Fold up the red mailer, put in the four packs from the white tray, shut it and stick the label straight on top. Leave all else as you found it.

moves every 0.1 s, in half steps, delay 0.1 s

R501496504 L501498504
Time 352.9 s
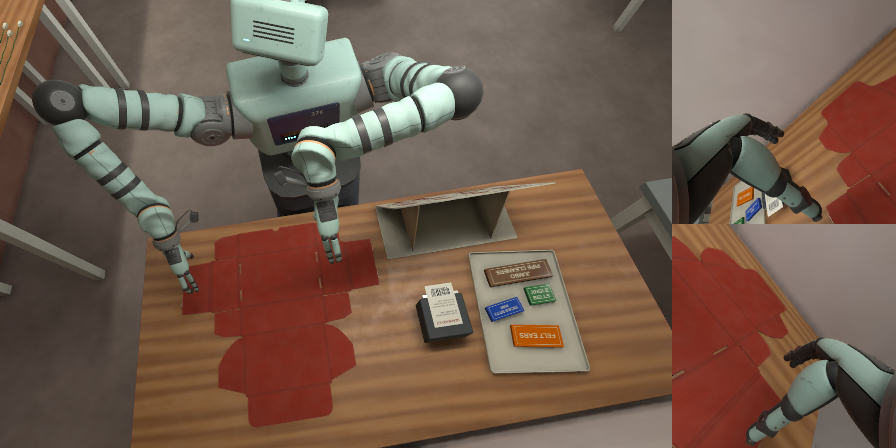C565 R391732323500600500525500403081t513490603i518589604m503590605e355631382 L488676322500600500475500597081t513510603i518411604m503410605e552626374

B499497500
B498490499
L499496503 B496481497
B494471495
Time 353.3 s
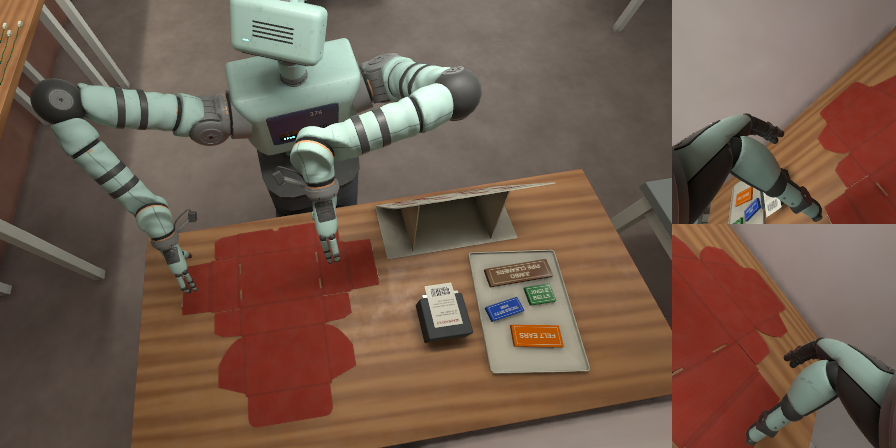C565 R389731323500600500525500403081t513490603i518589604m503590605e353631382 L487676322500600500475500597081t513510603i518411604m503410605e550626374

B492462494
B491455494
B489448493
B488443491
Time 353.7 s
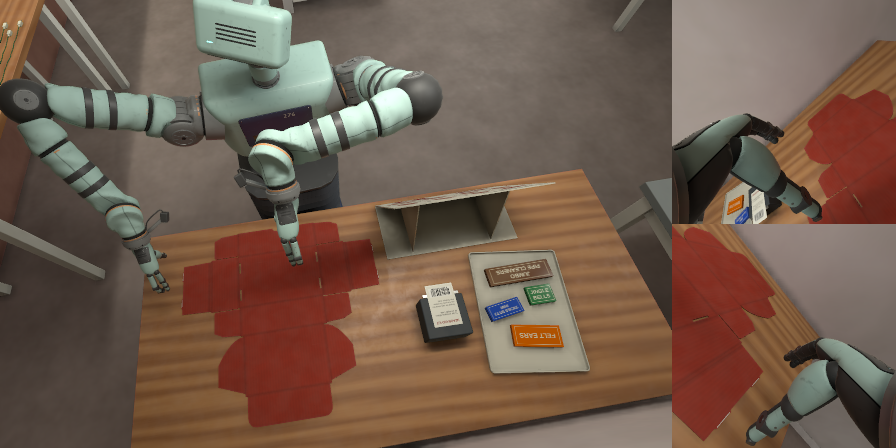C565 R368732323500600500523500403081t513490603i518589604m503590605e336631383 L465676321500600500477500597081t513510603i518411604m503410605e532626372

B487439490
B487436490
B486435491
B486435491
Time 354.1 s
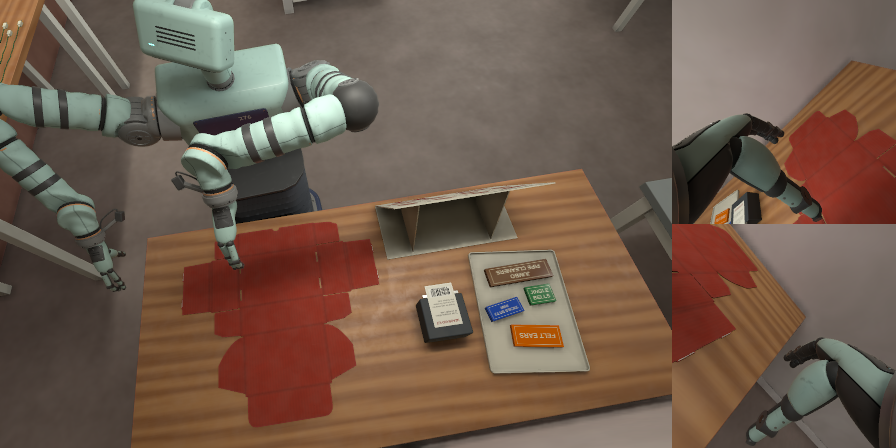C565 R337732325500600500520500402081t513490603i518589604m503590605e307631386 L434676320500600500480500598081t513510603i518411604m503410605e503626369

B487437491
B488440491
B488444491
B489450492
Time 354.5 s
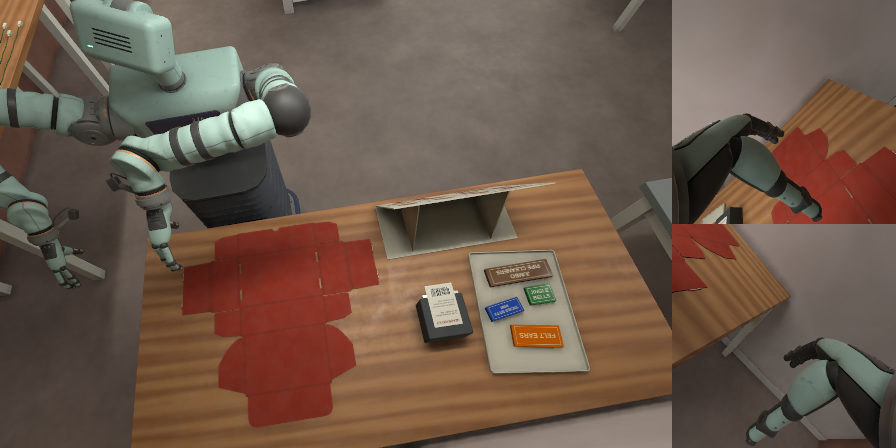C565 R305732328500600500517500402081t513490603i518589604m503590605e277631389 L402676320500600500483500598081t513510603i518411604m503410605e473626367

B491458494
B493466495
B495474496
B497484498
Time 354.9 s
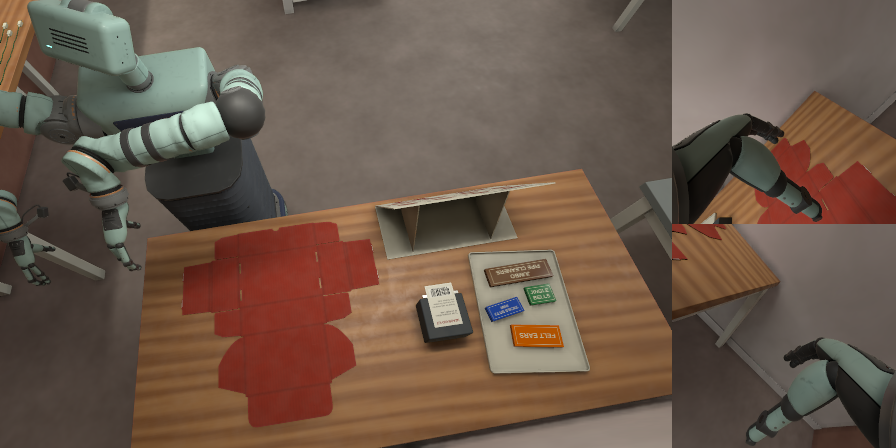C565 R285732330501600500516500401081t513490603i518589604m503590605e257631392 L381676320500600500484500599081t513510603i518411604m503410605e452626366

R504496501 B498493499
hold
hold
hold
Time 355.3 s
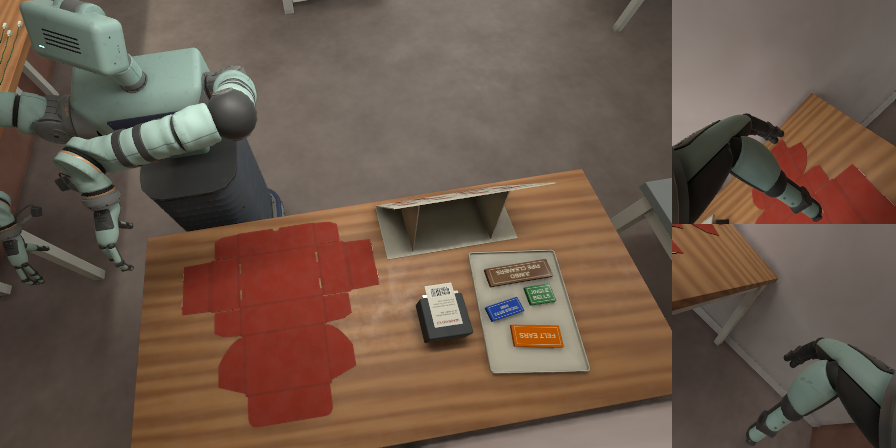C565 R282732331500600500515500401081t513490603i518589604m503590605e252631393 L379676320500600500485500599081t513510603i518411604m503410605e447626366

hold
hold
hold
hold
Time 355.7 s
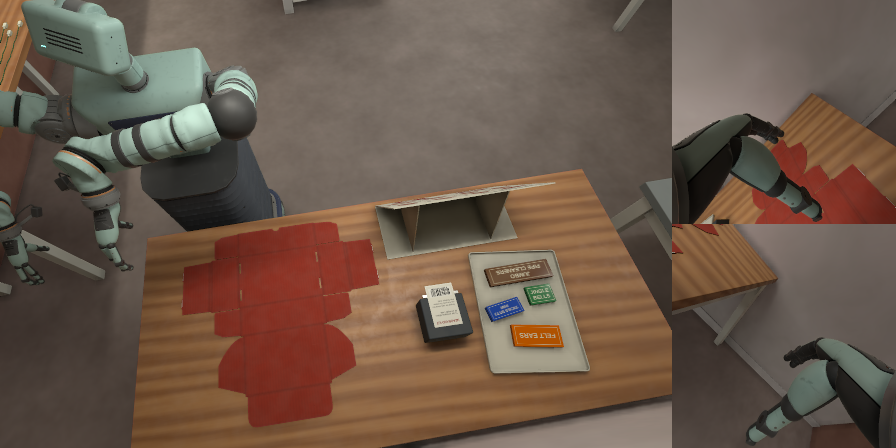C565 R282732331500600500515500401081t513490603i518589604m503590605e252631393 L378676320500600500485500599081t513510603i518411604m503410605e447626366

hold
R503496501
R500496494496500501500
R496496480493498504500e483524499
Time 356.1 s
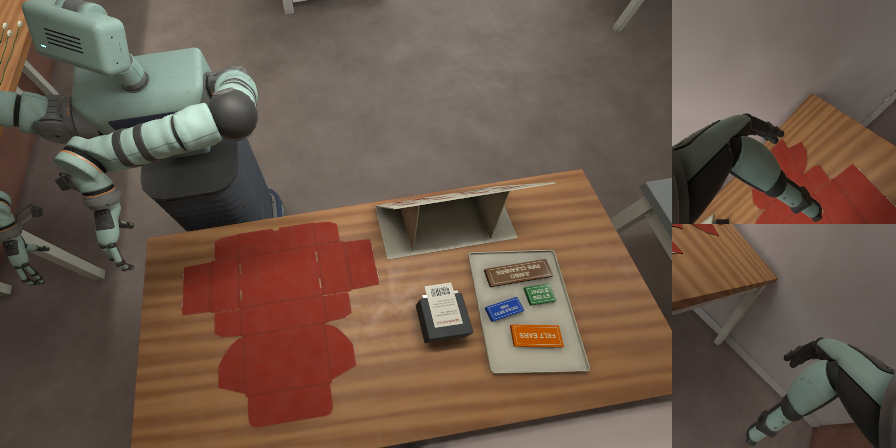C565 R282732330500600500515500401081t513490603i518589604m503590605e252631393 L379676320500600500485500599081t513510603i518411604m503410605e447626366

R494496462490496507500e471542501
R494496449488494508500e464562499
R496498442488492510500e459578496
R502504441493490513500
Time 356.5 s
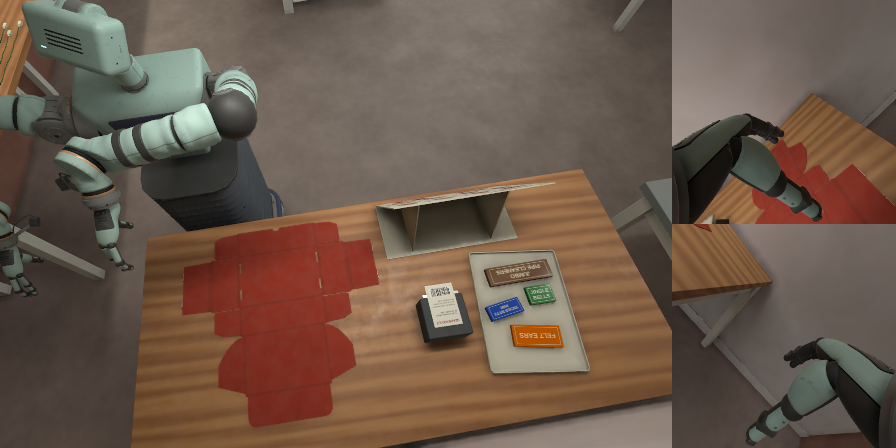C565 R280732320495600492519493402081t513490603i518589604m503590605e246640393 L378676320500600500485500599081t513510603i518411604m503410605e447626366

R512510444500484513500
R528516449507476508500
R551520457511466503500e494626460 Le499502498
R577520465515452495500e510628453
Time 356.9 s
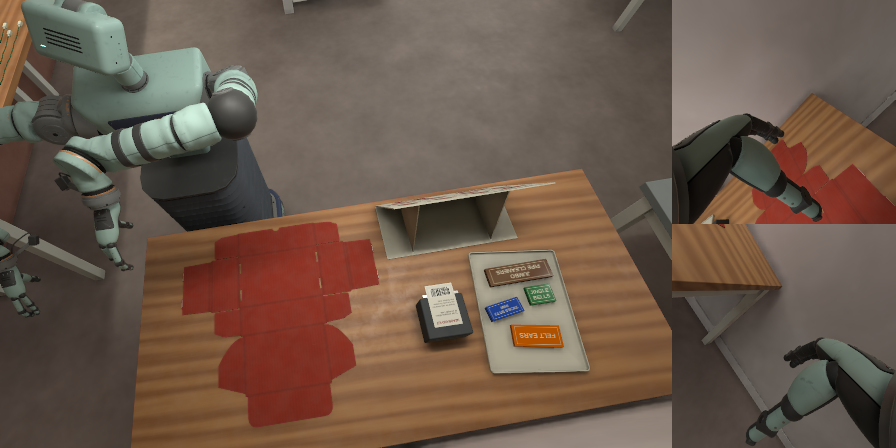C565 R284735308489599494534498406081t513490603i518589604m503590605e239664389 L378676320500600500485500599081t513510603i518411604m503410605e447626366

R600514477515438489500e525624448
R615502487509428482500e543618442
R624488494501424477500e553602443
R622478501495424470500e560586445
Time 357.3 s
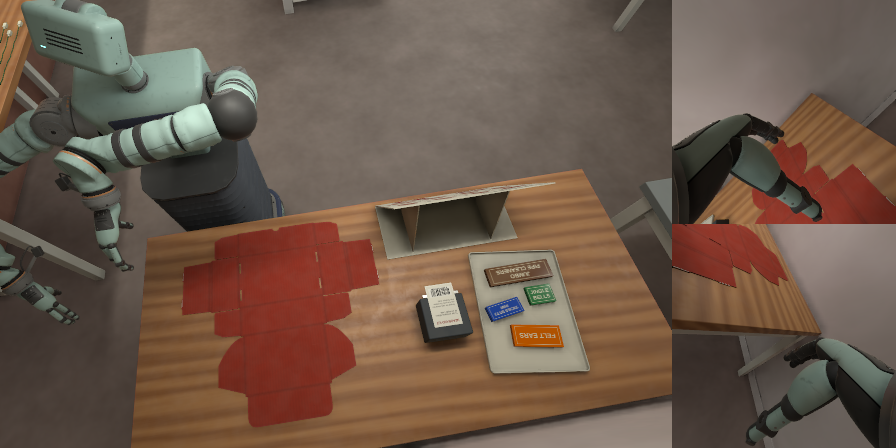C565 R307738302501600500574500433081t513490603i518589604m503590605e244690378 L379676320500600500485500599081t513510603i518411604m503410605e447626366

R613470506490428468500e561572454
R597466509486440469500e557556461
R576468509485454473500
R551476509488468481500
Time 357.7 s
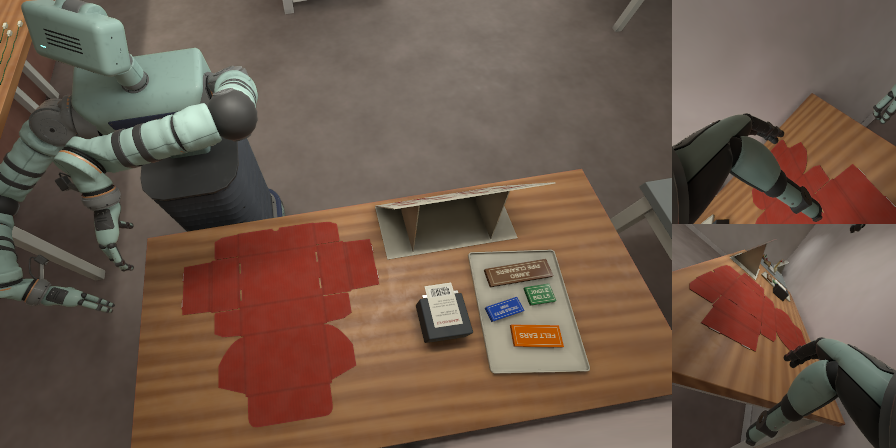C565 R331732303524597498595476478081t513490603i518589604m503590605e257706367 L379676320500600500485500599081t513510603i518411604m503410605e447626366

R525484507493484490500
hold
R503496501
R503498501500500500500
hold
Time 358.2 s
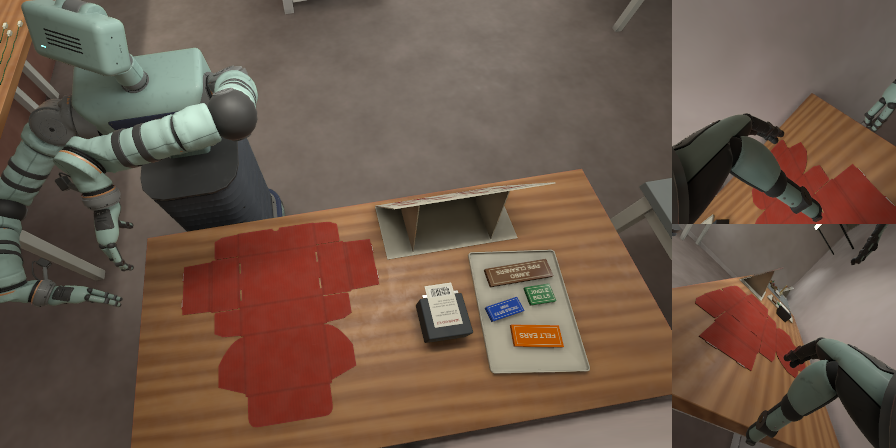C565 R336729304531595497595469489081t513490603i518589604m503590605e261709364 L378676320500600500485500599081t513510603i518411604m503410605e447626366

hold
Ri499500500m500489500
Ri497500500m500467492
Ri496500500m501453473
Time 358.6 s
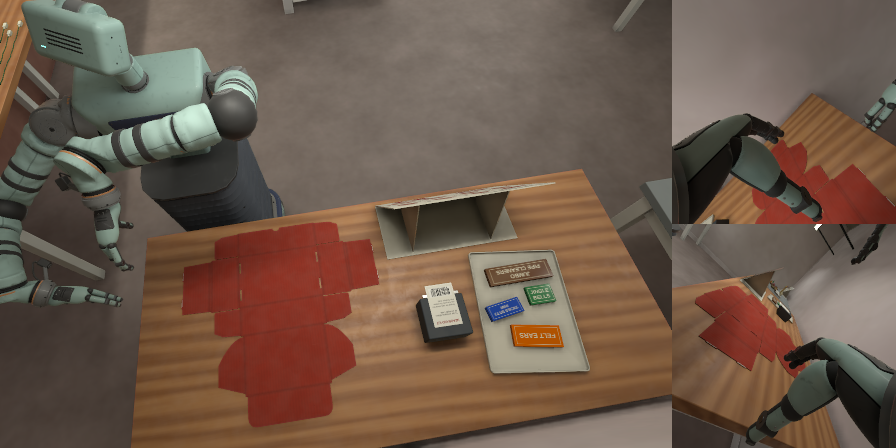C565 R336730303531595497595469490081t513490603i517589604m503582605e261709364 L379676320500600500485500599081t513510603i518411604m503410605e447626366

Ri496500500m502461461
Rm502481467
hold
Rm500499494
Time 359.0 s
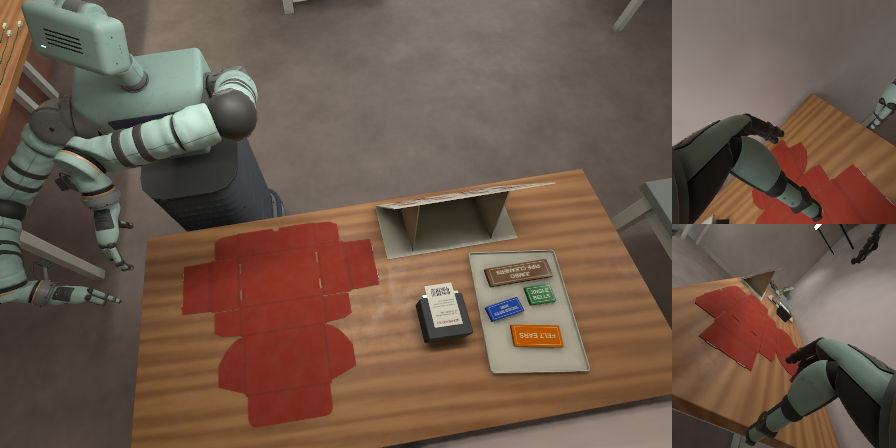C565 R336730303531595497595469490061t513490603i513588604m505537566e261709364 L378676320500600500485500599081t513510603i518411604m503410605e447626366

hold
hold
L503502501503504501500
L506508498507510502500
L510516493512516505500
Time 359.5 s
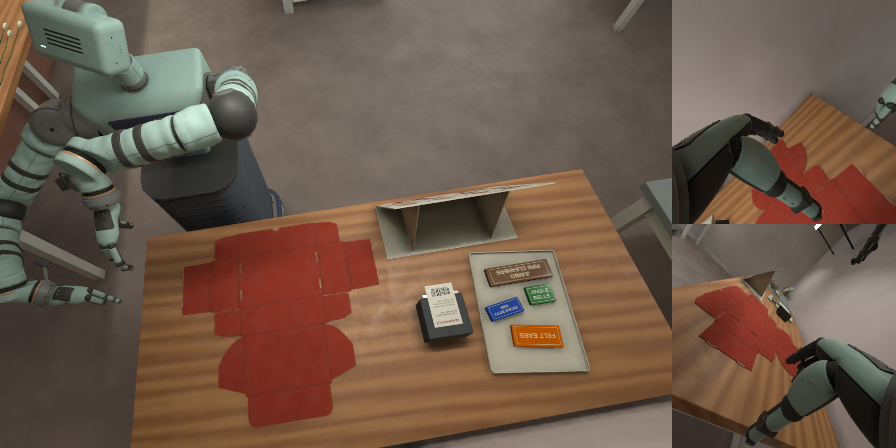C565 R336730303531595497595469490060t513489603i513588604m505537563e261709364 L378677320500600501486499599081t513510603i518411604m503410605e447627365

L517526488515524508500e538558480
L528534481516530510500e549582476
L538540475516534512500e555592481
L552548471515536514500e560604490
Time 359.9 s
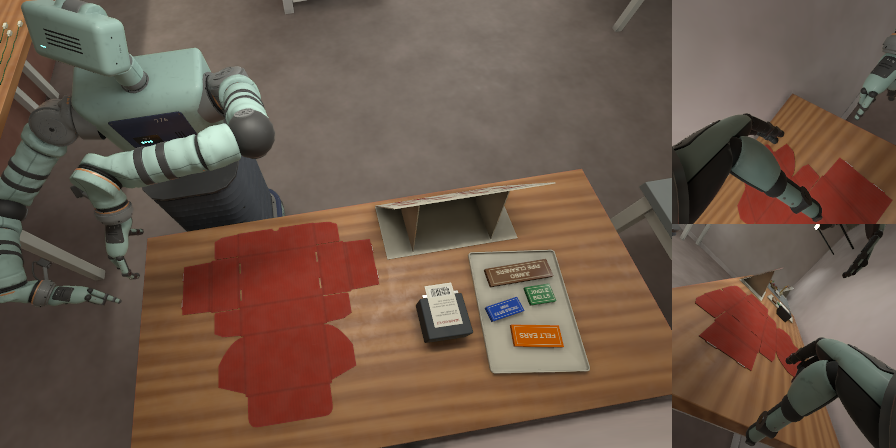C565 R336730303531595497595469489060t513489603i513588604m505537563e261709364 L382683317496599512504488599081t513510603i518411604m503410605e455639362

L568556468509538516500e566614502
L586566467504536518500e571620518
L605574467497532516500e570620535
L621586470492530513500e566618548
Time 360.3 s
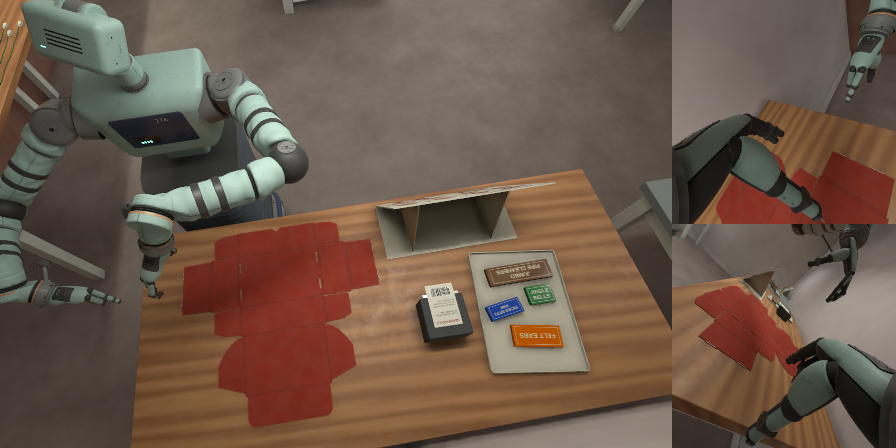C565 R336730303531595497595469490060t513489603i513588604m505537563e261709364 L396695310490597522533482593081t513510603i518411604m503410605e470662362

L634592479488526508500e562608562
L642598491484520503500e554598571
L644596505482516497500e547584577
R499496503 L641590516482514491500e539568578
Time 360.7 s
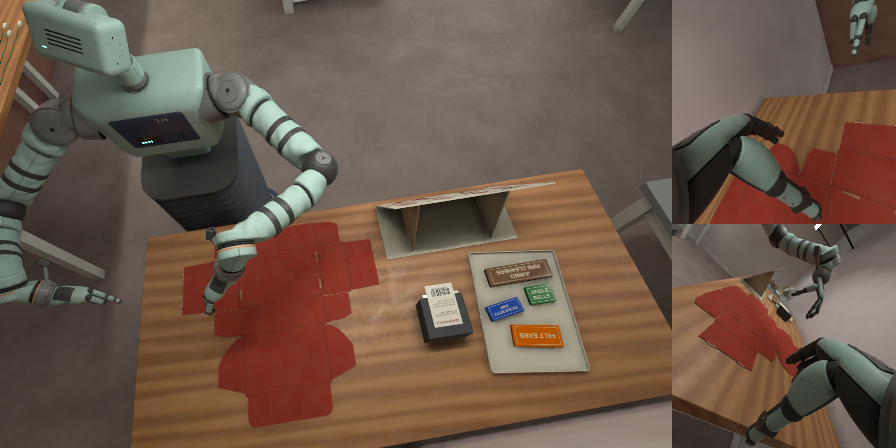C565 R336730303531595497595469489060t513489603i513588604m505537563e261709364 L425716304486598516551493586081t513510603i518411604m503410605e484686376

L630584526486512488500e531554572
L615570531487508485500e523540566
L596556531489506485500e517528555
L571540526494506487500e512518538
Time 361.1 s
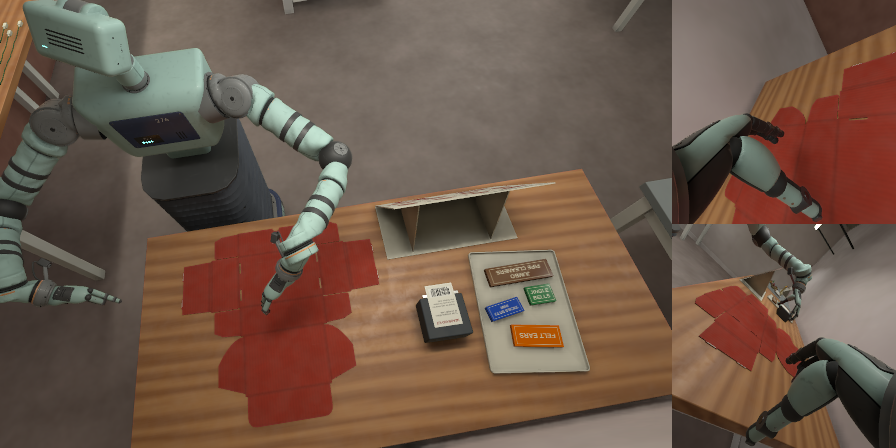C565 R336730304531595497595469490060t513489603i513588604m505537563e261709364 L454735308494600505558499581081t513510603i518411604m503410605e492699393

L546524519498504492500e505512522
L522508510
L503500503499500498500
hold
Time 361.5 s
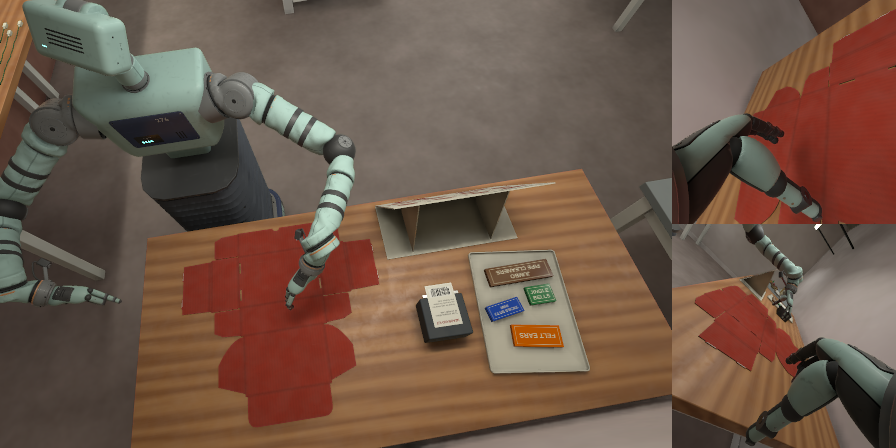C565 R336729303530595497595469490060t513489603i513588604m505537563e261709364 L466741312500600502561499580081t513510603i518411604m503410605e494701400

L499496503
hold
L499506503
L499522503
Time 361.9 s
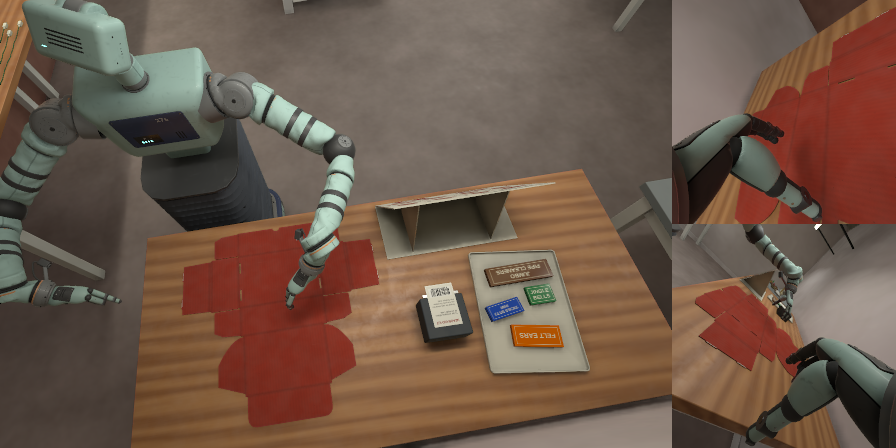C565 R336730303531595497595469490060t513489603i513588604m505537563e261709364 L466741312501600502561498580081t513510603i518411604m503410605e494701400

L497542503
L494562502499498498500
L496568501
L497560503
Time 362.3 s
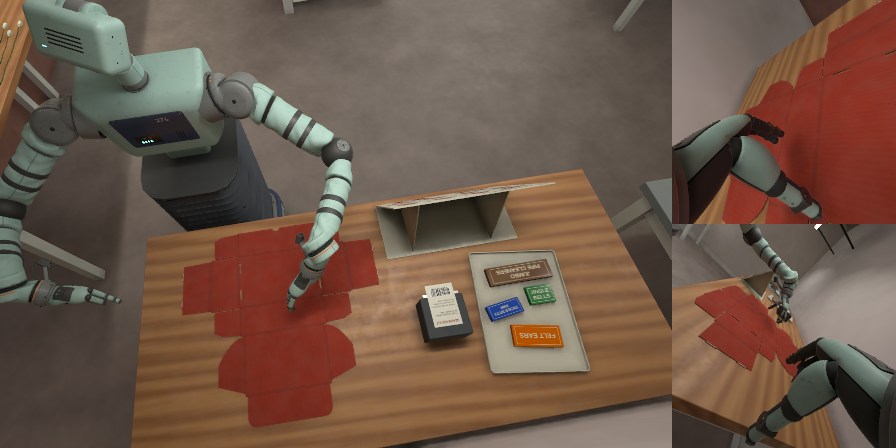C565 R336730303530595497595469490060t513489603i513588604m505537563e261709364 L465751312501600502560498580081t513510603i518411604m503410605e492706400

L497544503
L499526503
L492512502
L484506501
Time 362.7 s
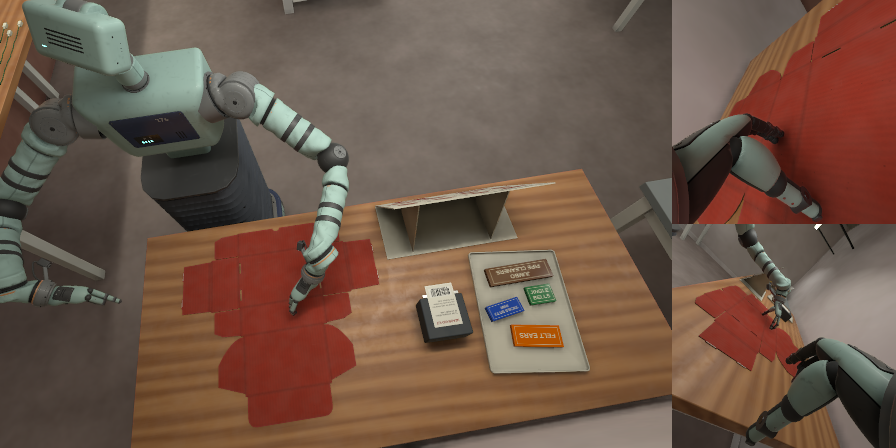C565 R336729304530595497595469490060t513489603i513588604m505537563e261709364 L465761312501600501560498580081t513510603i518411604m504411605e490711401

L466506498
L446504494
R500498500 L426504490m502498501
L408504489m503497501
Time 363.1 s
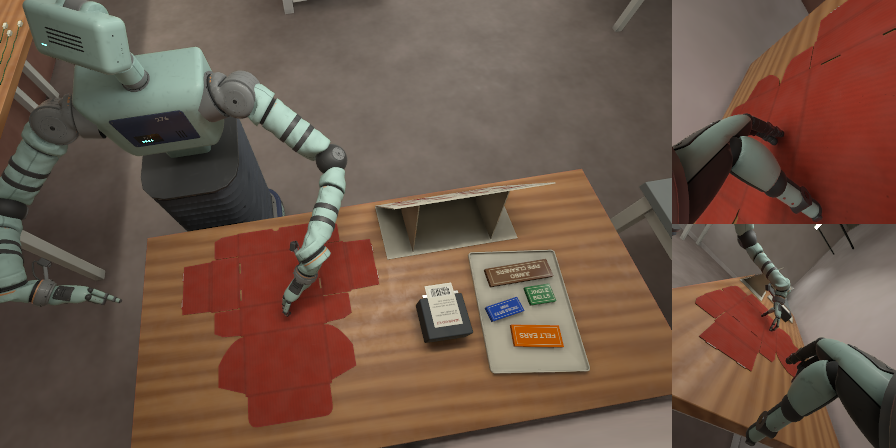C565 R336730304530595497595469490060t513489603i513588604m505537563e261709364 L458762311501600500559499580081t513510603i518411604m502412605e488713399

L403504491
L403504491
L401504491m503497501
L401504491m503498501
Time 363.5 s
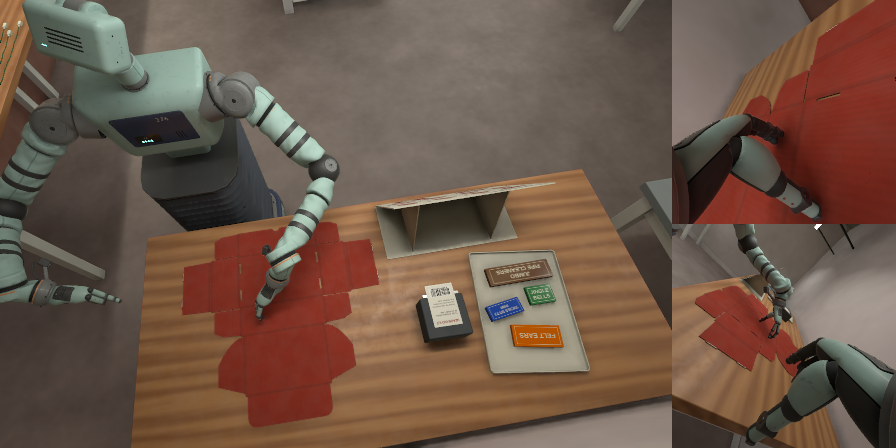C565 R336730304530595497595469490060t513489603i513588604m505536563e261709364 L438761308501600500559499580081t513510603i518411604m502411605e482716393

L402504489
L405506490m503499500
L413506492m503499500
L427504494e451516469
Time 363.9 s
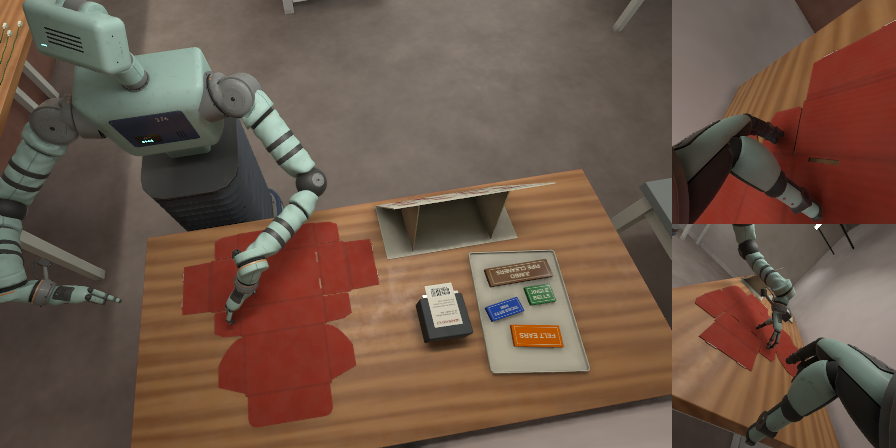C565 R336730304530595497595469490060t513489603i513588604m505537563e261709364 L417761306501600500559499580081t513510603i518411604m503409605e472719384

L446504496
L466504498m503500501
L482506502
L492510502
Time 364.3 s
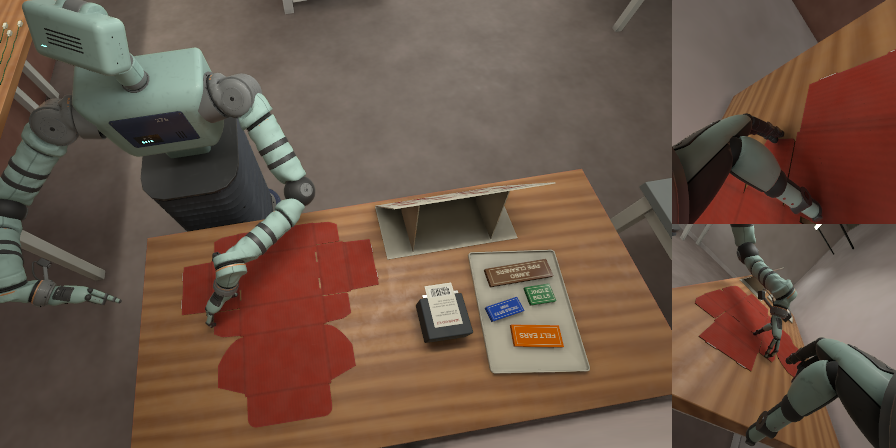C565 R336730304531595497595469490060t513489603i513588604m505537563e261709364 L405762304501600500560499580081t513510603i518411604m504409605e464722380

L499508503m501501501
Lm500500501
hold
Lm500501500
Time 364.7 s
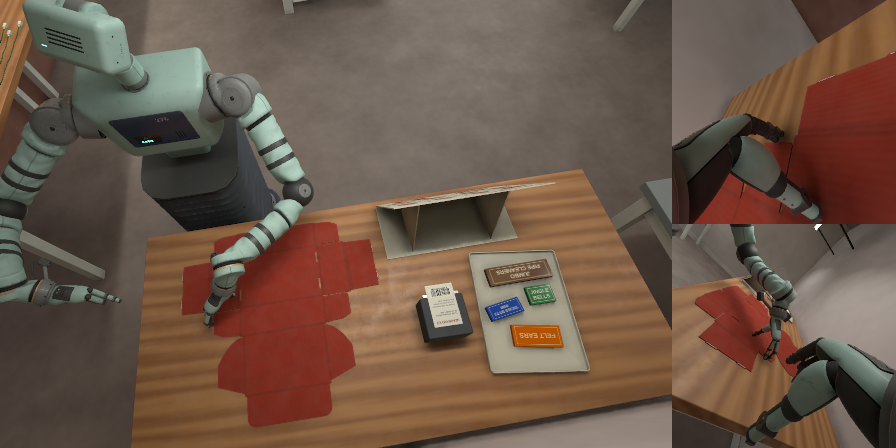C565 R336729304531595497595469490060t513489603i513588604m505537563e261709364 L404762304501600500560500580081t512511603i518411604m504409605e464722380

hold
R513502500t500505501i500494501
R531508499500498500500t500509500i500489495 Lt501499501m500501501
R555516495t500511495i500488491 L505496503
R579526492500496500500t500513489i500491488 L508480504
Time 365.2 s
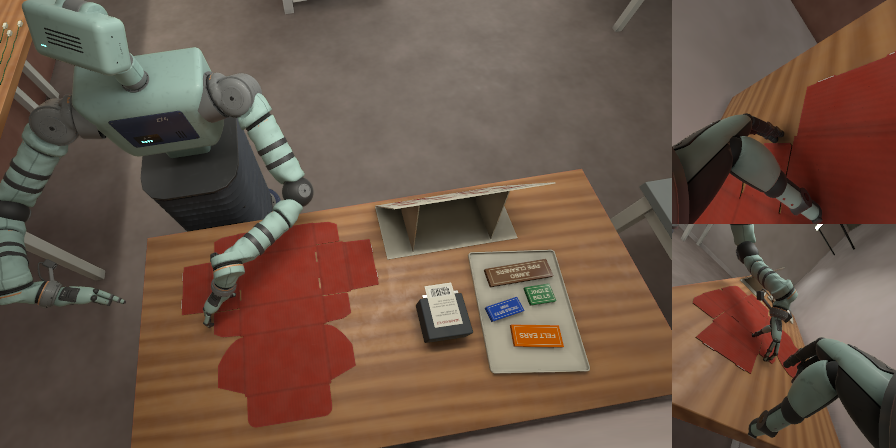C565 R341731303531595497595469490048t513496604i513577605m505536563e263710363 L404762304501600500560499580081t512511603i518411604m504409605e464722380

R592530492t500511491i500496495 L529464506t501499501m499502501
R597530495498496501500t500510498i501493499m500500498 L564458511m499501500
R597530495498494501500t500501497i500498496m500500499 L591466517t499500500
R597530495t500502499i500498499 L607484519
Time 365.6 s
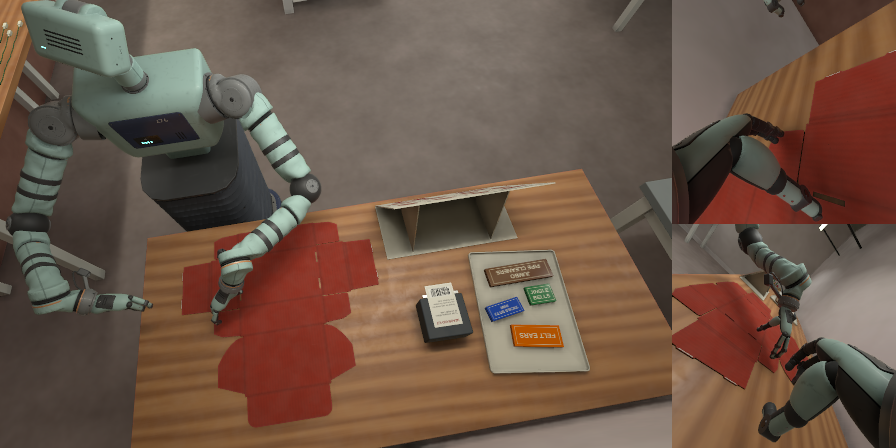C565 R361739300531595498595469494030t513510596i513568596m505537562e276715356 L414756306502600501560498580081t513510603i518411604m504411606e470719381

R596532493497496499500t501508498i501493499m500500498 L610496518t500501500
R596532493499496498500t500499497i500502498m500500501 L610498516
R594532493500496500500t499500500i500499499m500500501 L610498516
R594532491498496501500t499495499i499504498 L610498516
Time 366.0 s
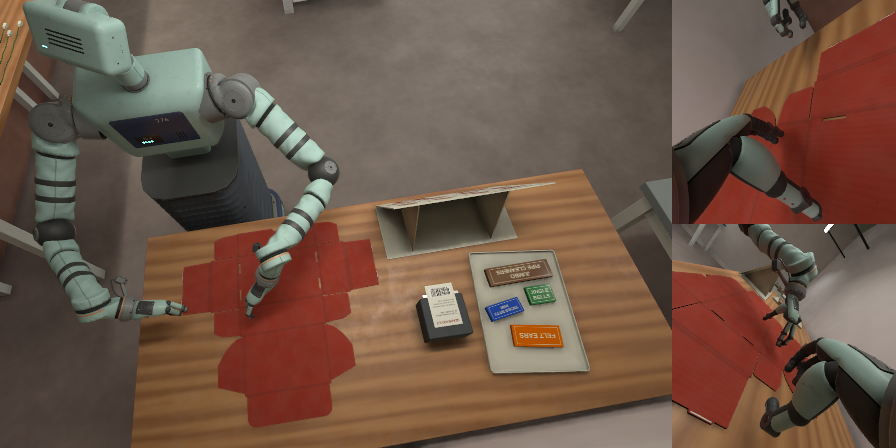C565 R382746298531595500595469497026t513513593i514566593m505536561e294719350 L439755309501600501560498580081t513511603i518411604m503411606e483714391

R587536491t499497498i499503499 L603500516e526488536
R575542493497498499500t500498498 L597504515
R552548498 L573516513
R528548502 L542534508
